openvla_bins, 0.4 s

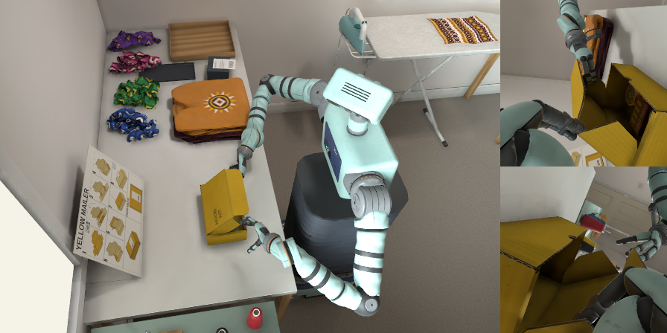R -96 52 1506, -85 53 5, 39 69 -61, 0, tips 13 21 104, 17 31 101, 4 33 102. L -10 238 1307, -66 39 64, 19 92 -35, 81, tips 13 9 104, 17 -86 105, 3 -87 105. Base. Camera 1368, 4 -59 -81

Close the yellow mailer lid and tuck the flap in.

128 128 128 128 128 128 0 128 128 128 128 128 128 128 128 128 113 79 131 162 141 54 255 128 128 128 128 128 128 128 128 128 128 128 128
